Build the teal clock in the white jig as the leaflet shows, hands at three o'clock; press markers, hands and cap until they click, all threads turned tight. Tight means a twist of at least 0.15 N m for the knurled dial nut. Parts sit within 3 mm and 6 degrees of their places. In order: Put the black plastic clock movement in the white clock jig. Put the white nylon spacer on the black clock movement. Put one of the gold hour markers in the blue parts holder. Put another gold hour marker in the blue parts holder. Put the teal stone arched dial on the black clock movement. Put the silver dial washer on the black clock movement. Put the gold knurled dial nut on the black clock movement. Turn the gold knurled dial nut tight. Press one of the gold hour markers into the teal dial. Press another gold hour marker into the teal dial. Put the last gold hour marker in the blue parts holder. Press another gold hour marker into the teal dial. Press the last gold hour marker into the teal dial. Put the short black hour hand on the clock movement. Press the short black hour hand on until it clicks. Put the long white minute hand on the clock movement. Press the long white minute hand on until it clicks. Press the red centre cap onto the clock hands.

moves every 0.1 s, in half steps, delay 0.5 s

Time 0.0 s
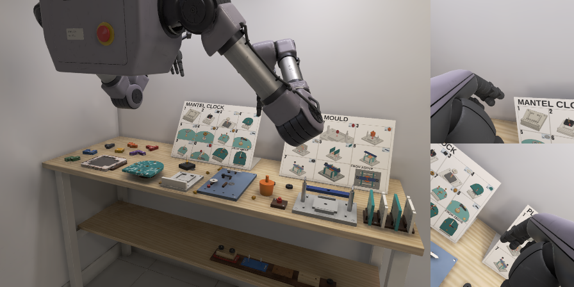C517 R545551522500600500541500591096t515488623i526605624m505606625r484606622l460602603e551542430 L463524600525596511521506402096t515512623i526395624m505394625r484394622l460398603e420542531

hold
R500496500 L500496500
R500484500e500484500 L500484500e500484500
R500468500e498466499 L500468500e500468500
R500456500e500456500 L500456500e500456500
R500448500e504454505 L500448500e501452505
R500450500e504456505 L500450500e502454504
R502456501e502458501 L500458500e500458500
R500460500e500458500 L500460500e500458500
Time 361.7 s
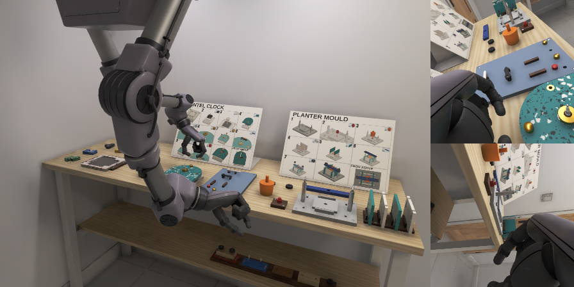C517 R521617427563566459570475566012t515528624i522565625m505543574r489540566l473538559e456523391 L487611556491598483404496527014t515474608i523434609m505456574r489460566l473462559e428533512

B490488435
B490489439
B491490446
B493492453
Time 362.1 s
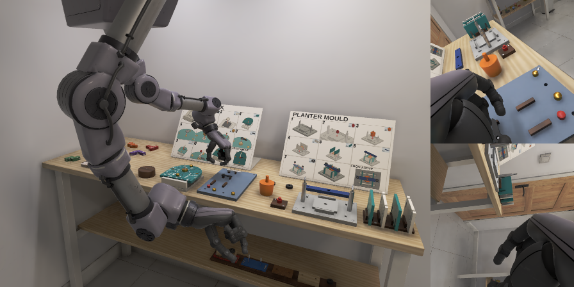C517 R512617399550566444585475546012t515528624i522565625m505543574r489540566l473538559e442523381 L513611532487598486414495551014t515474608i523434609m505456574r489460566l473462559e443533505

B494493459
B495494466
B496495474
B497496481
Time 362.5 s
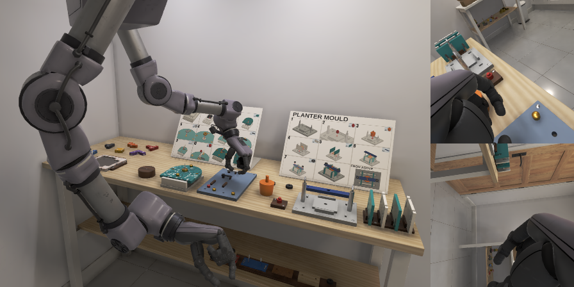C517 R504617383541566437591475532012t515528624i522565625m505543574r489540566l473538559e430523375 L525611514484598488423495564014t515474608i523434609m505456574r489460566l473462559e453533498

B498498489
hold
hold
hold
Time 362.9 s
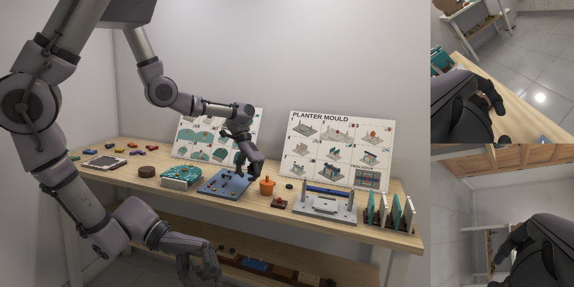C517 R496617373534566433594475522012t515528624i522565625m505543574r489540566l473538559e422523373 L531611501483598490430496571014t515474608i523434609m505456574r489460566l473462559e459533493

hold
L486512508501496498500t500499500
L468526518501494498500
L451540527501490498500
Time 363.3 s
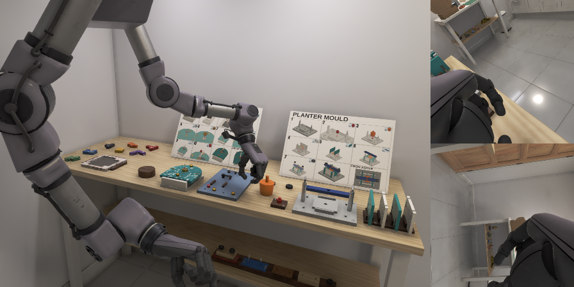C517 R495617371532566432595475520012t515528624i522565625m505543574r489540566l473538559e421523373 L532611499483598490431496573014t515474608i523434609m505456574r489460566l473462559e459533492

L447546529504488498500
L451542527504490498500
L465530519502492497500
L484516511
L493506503
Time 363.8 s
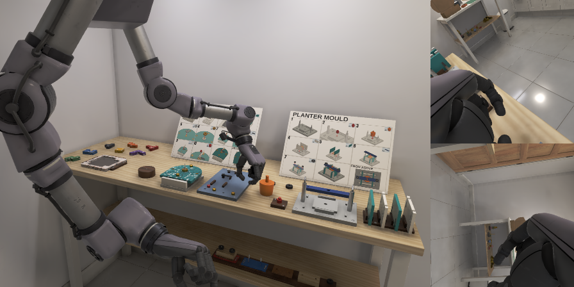C517 R495617371532566432595475520012t515528624i522565625m505543574r489540566l473538559e421523373 L528615501484598490429496571013t515473608i523434609m505456574r489460566l473462559e454535493

hold
hold
hold
hold
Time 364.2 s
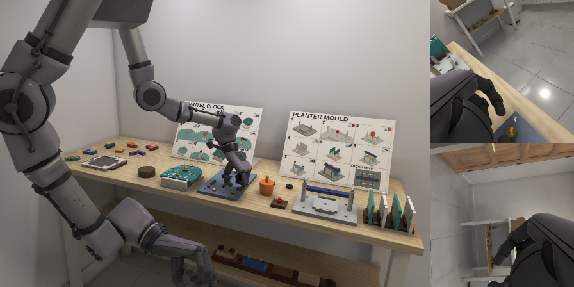C517 R495617371532566432595475520012t515528624i522565625m505543574r489540566l473538559e421523373 L519623507487599491424496565013t515473608i523434609m505456574r489460566l473462559e447537495

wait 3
L502508497
L504518493
L504520493
L502516497
L501514498
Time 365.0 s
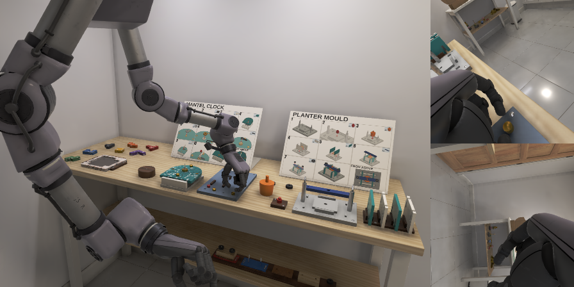C517 R495617371532566432595475520012t515528624i522565625m505543574r489540566l473538559e421523373 L519623507487599491424496565013t515473608i523434609m505456574r489460566l473462559e447537495

L501512498
L500508500
Li500500501
hold
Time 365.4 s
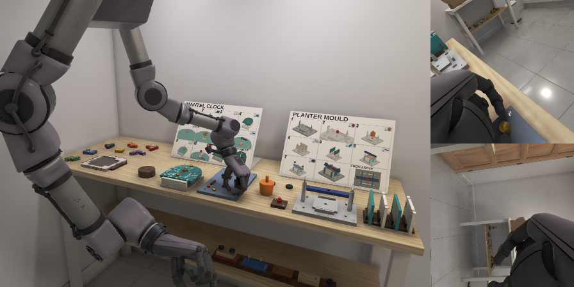C517 R495617371532566432595475520012t515528624i522565625m505543574r489540566l473538559e421523373 L520627505487599491424496565013t515473608i523434609m505456574r489460566l473462559e450536496

hold
Lt500498500i500502501
Lt500496500i500504501
hold
Li500504501
Lt500498501i500504501
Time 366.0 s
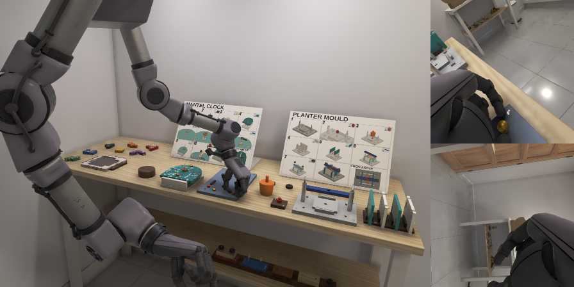C517 R495617371532566432595475520012t515528624i522565625m505543574r489540566l473538559e421523373 L520628505487599491424496565012t515473608i523435609m505456574r489460566l473462559e451536496

Lt500498500i500504500
Lt500497500i500504500
Lt500497500i500504500
Lt500501500i500501500
Lt500498499i500502499m500500499r500499498l500500499
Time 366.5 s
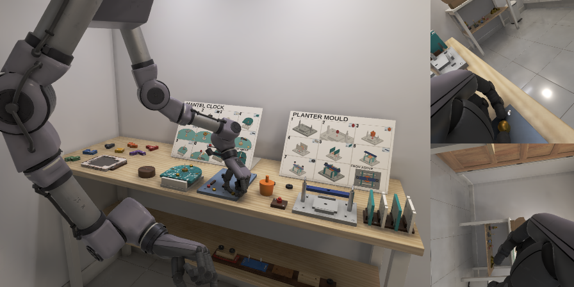C517 R495617371532566432595475520012t515528624i522565625m505543574r489540566l473538559e421523373 L520628505488599491424496565007t516469608i522439609m505456574r489460566l473462559e451536496

Lt501495498i500504498m500500497r500500497l500500497
Li500504498
Lt501494498i500505498m500500497r500500497
Lm500500497r500500497l500500498
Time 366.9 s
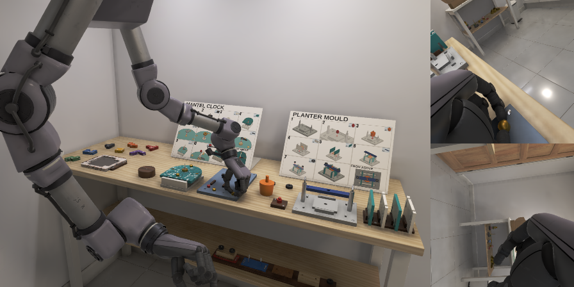C517 R495617371532566432595475520012t515528624i522565625m505543574r489540566l473538559e421523373 L520628505487599491424496565003t516468608i522443609m505456574r489460566l473462559e451536496

Li500505498m500500497l500500498
Lm500500497r500500497l500500498
Lm500500497l500499498
L496500500
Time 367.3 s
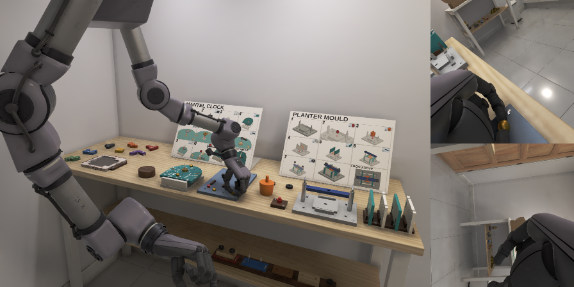C517 R495617371532566432595475520012t515528624i522565625m505543574r489540566l473538559e421523373 L520628505487599491424496565002t516467608i522443609m505456571r489460563l473462557e451536496

L496496500m500500497r500499497l500499498
L498490499m500500497l500499498
L500486500t501498500i500503499m500499498
L500484500t501499500m500499500r500499501l500499500
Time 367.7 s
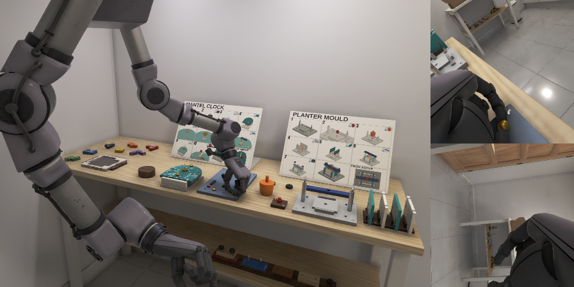C517 R495617371532566432595475520012t515528624i522565625m505543574r489540566l473538559e421523373 L520628505487599491424496565002t515467608i522443609m505456568r489460560l473462555e451536496

L500482500m500500502l500500501
L500470500r500500502l500500502
L500454500m500500502r500500502
L500440500
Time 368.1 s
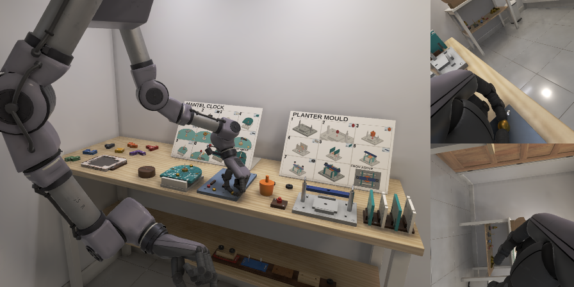C517 R495617371532566432595475520012t515528624i522565625m505543574r489540566l473538559e421523373 L520627505487599491424496565002t515466608i522443609m505456564r488459557l472461552e449536495

L500432500t501496499m500500501
L500438500i500504498r500500499
L500450500t501495498m500500499l500500499
L502468501i500505498m500500497r500499498l500500498
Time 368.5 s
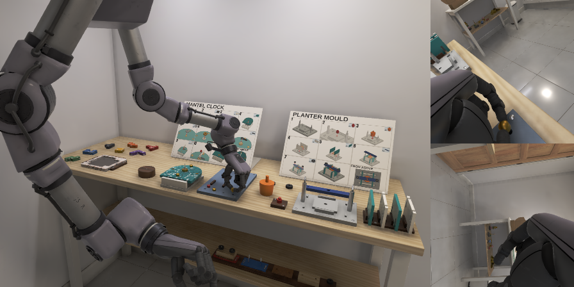C517 R495617371532566432595475520012t515528624i522565625m505543574r489540566l473538559e421523373 L520621505487599491424496565003t516467608i522443609m505456566r488458558l472461553e446537494

L500488500t501494497i500506497r500499498
Lt501497498i500504498m500499498
L500500500t501498499i500502499m500500501
Lr500501501l500500501
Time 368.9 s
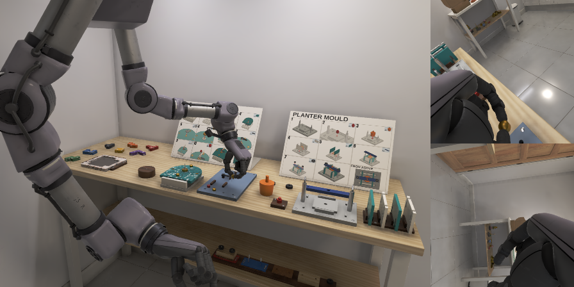C517 R495617371532566432595475520012t515528624i522565625m505543574r489540566l473538559e421523373 L520608505487599491424496565003t516467608i522443609m505456567r488458559l472460554e441538491

Lm500501502r500501502 B500500503
Lm500500502l500501502 B500500510
B500499522
B501499533
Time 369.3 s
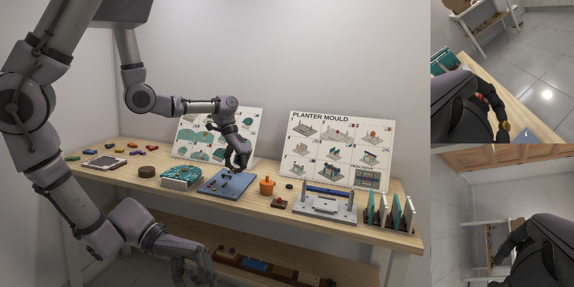C517 R495617371532566432595475520012t515528624i522565625m505543574r489540566l473538559e421523373 L520605505487599491424496565003t515467608i522443609m505455564r488457557l472461552e441538491

B501499544
B501498553
B501498561
B501497568
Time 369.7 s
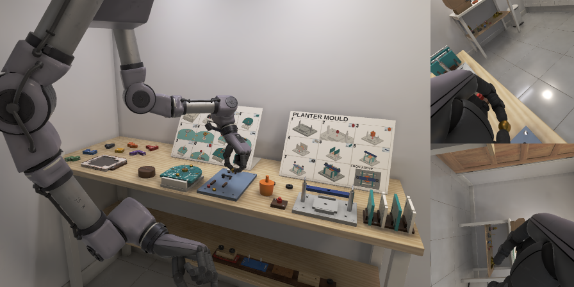C517 R496617372534566433594475522012t515528624i522565625m505543574r489540566l473538559e423523372 L518605507487599491423496563003t516467608i522443609m505456566r488458559l473461553e439538491

B501497573
B501497578
B502498580
B502498580
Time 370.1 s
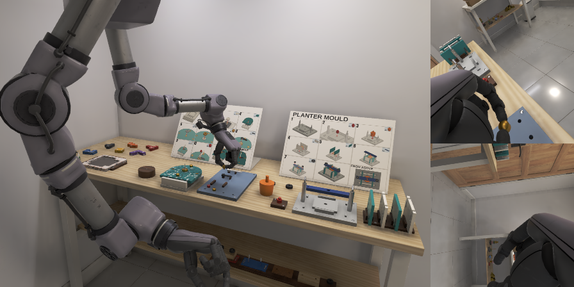C517 R505617380543566438590475535012t515528624i522565625m505543574r489540566l473538559e433523370 L508605517489599489415496552003t516467608i522443609m505456567r488458559l473461554e431538490

B502498577
B501497573
B501497568
B501498562
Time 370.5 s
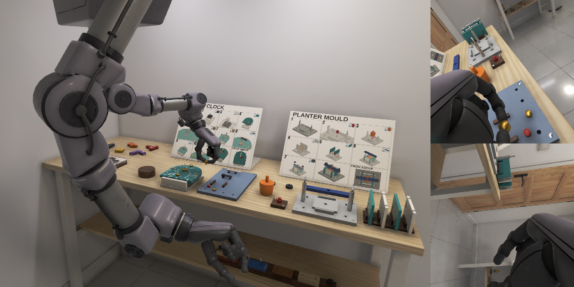C517 R516617395555566449580475554012t515528624i522565625m505543574r489540566l473538559e449523370 L489605529492599487405496532003t516467608i522443609m505456567r488458559l473461554e420538486

B501499553
B501499545
B500499533
B500499522
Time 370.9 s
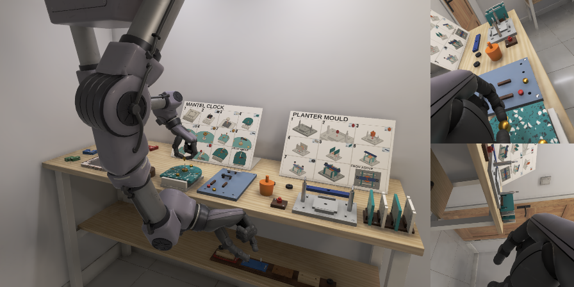C517 R524617413565566463566475571012t515528624i522565625m505543574r489540566l473538559e464523373 L468605537495599485401496510003t516467608i522443609m505456567r488458559l473461554e410538479

B500499511
L500500500
hold
hold
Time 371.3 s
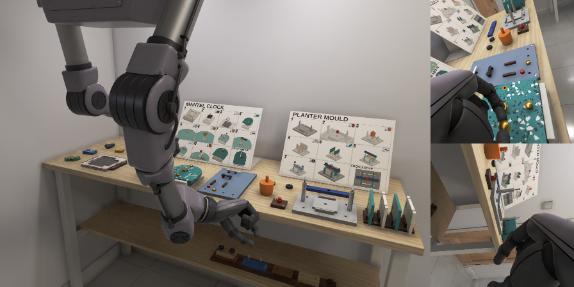C517 R527617426570566473554475580012t515528624i522565625m505543574r489540566l473538559e473523376 L452605540497599485400496494003t516467608i522443609m505456567r488458559l473461554e405538475

hold
R511500497496506500500t500502500i500498500 L509508508
R521500492488512500500t500505500i500496500 L519518516500502500500
R531498491482516503500i500496500 L531528526
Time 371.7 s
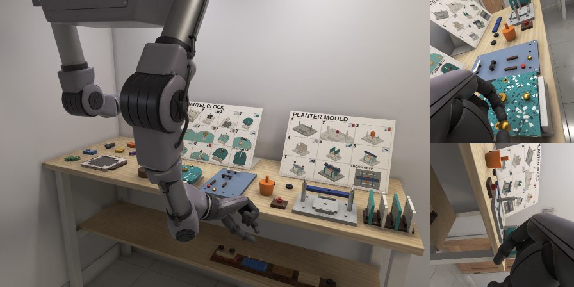C517 R528617428571566475552475582012t515528624i522565625m505543574r489540566l473538559e475523377 L450605540497599485400496491003t516467608i522443609m505456567r488458559l473461554e405538474

R534496486478520505500t500505500i500495500 L536534529500502500500t500498500i500503498r500500501
R536496482474522508500t500504500i500495500 L535534528501502498500
R532498482472522511500t500504500i500495500 L529528525503502499500t500497499i500504498
R523498481474522517500t500504500i500495500 L518526513502502501500t501496499i500504498m500500499r500500499l500499499
R516496481474520520500t500504500i500495500 L509524505t501495498m500500498r500499498
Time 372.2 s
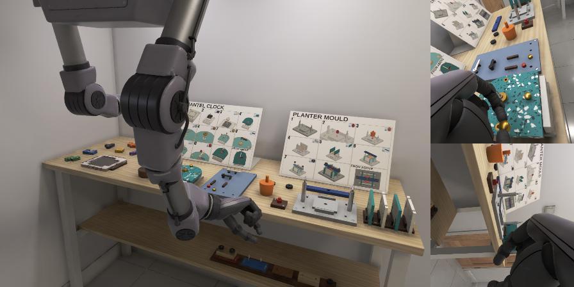C517 R531617427569565468556479580008t515530624i522562626m505543574r489540566l473538559e475524378 L452608542497599484400496492003t516467608i522443609m505456567r488458559l473461554e408537478

R508496486475518522500t500505500i500495500 L502514501t501494498i499505497m500500497r500499497l500499498
R503498488475516527500t500505500i500495500 L499504502t501496499i500503498
R497498493478512529500t500505500 Lt501498500i500502499m500500501r500501500
R491498495481510531500t500504498i499494498 Lr500501502l500500501
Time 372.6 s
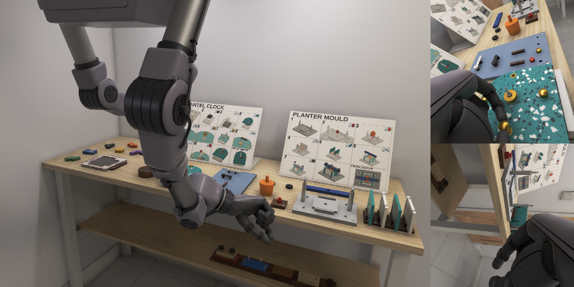C517 R538617422558561446569499572000t515535624i521557626m505543574r489540566l473538559e475526381 L459615548497599485400496494003t515468608i522444609m505456567r488458560l473461554e414534487

R485496498482508534500t501509497i499490496m500500497r500500497l500500498 Lt501498499m500500502l500501502
R482496503485506533500t501505498i500494498 Lm500500502r500500502
R479498508488504535500t501505499m500500497r500500497l500500498
R476498513490502536500m500500497r500500497l500500498
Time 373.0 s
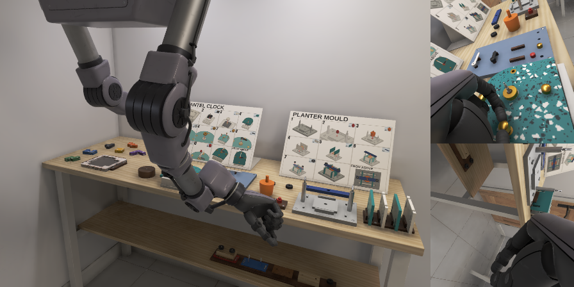C517 R539616418539559429575524561000t515540625i521552626m505543574r489540566l473538559e475527384 L459617548497599485400496494003t515467608i522443609m505456564r488457557l472460552e414533489

R472496516493500535500m500500497r500501498l500500498
R467496520496500537500r500501498
R467496524498498538500
R468496530501496538500t501504498
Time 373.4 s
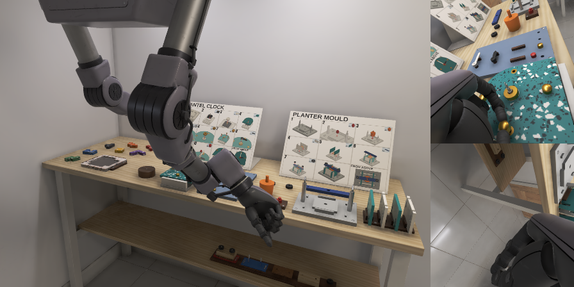C517 R535616418521557421569549553000t514541624i521550626m505543572r489540563l473538557e475529387 L459617548497599485400496494003t515467609i522443609m505456567r488458559l473461554e414533489

R467498532503494537500
R465498535506494536500
R464496537509492536500
R464496541512492535500t501504499
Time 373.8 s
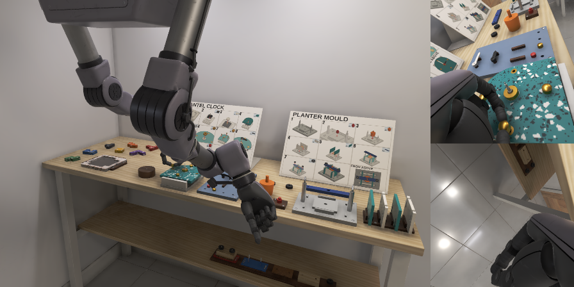C517 R528615421506558418553568551000t514541625i521551626m505543569r488541561l473538555e475530391 L459617548497599485400496494003t515467609i522443609m505456567r488458559l473461554e414533489

R462496545512490535500
R463498546513490533500i500496499
R463498550518490532500 L500500500
R465496551519490530500
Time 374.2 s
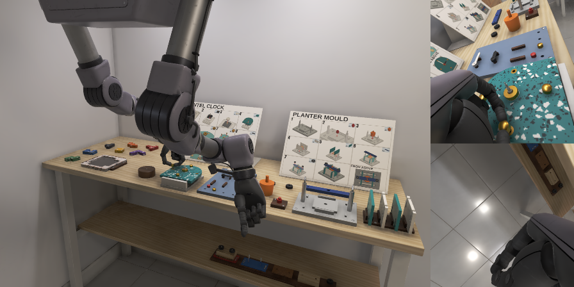C517 R519615428494560420530578556000t514541624i521550626m505543568r488541560l473538555e477532394 L459617548497599485400496494003t515467609i522443609m505456567r488458559l473461554e414533489

R464496553519490530500t501504499i500498499
R464498556522490530500m500500501r500500501
R465498558525490529500t501503499i500499500l500500501
R467496559526490527500t500502499i500502500m500500502r500499502l500500502
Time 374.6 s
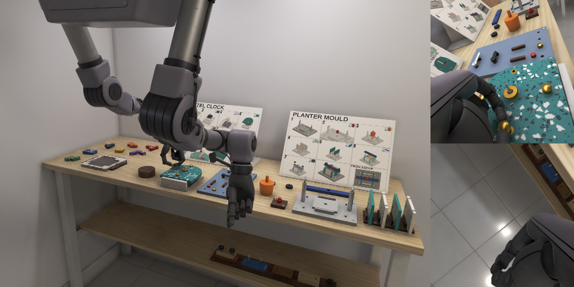C517 R511614438484564425505576565000t514540624i521550625m505543568r488541560l473538555e478533399 L459617548497599485400496494003t515467609i522443609m505456567r488458559l473461554e414533489

R466496561527490525500t500503499m500500503r500499503
R468498560528490524500t501505498i500499499
R469498563529490522500t501505499i500500499m500500501r500500501
R472498562530492520500t501504499i500501500
